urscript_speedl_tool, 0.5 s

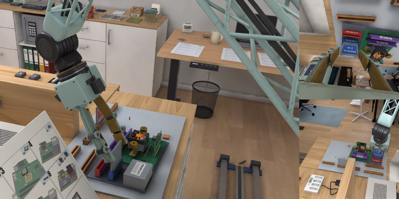R -68 562 791, 49 86 -16, 31 0 95, 81. Base. Camera 682, 3 45 89, 100 -7 0

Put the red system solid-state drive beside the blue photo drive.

speedl(in_tool([-0.020, 0.004, -0.064, 0.02, 0.05, 0.00]), a=5)
rq_move(138)
set_base([0.000, 0.000, 0.000])
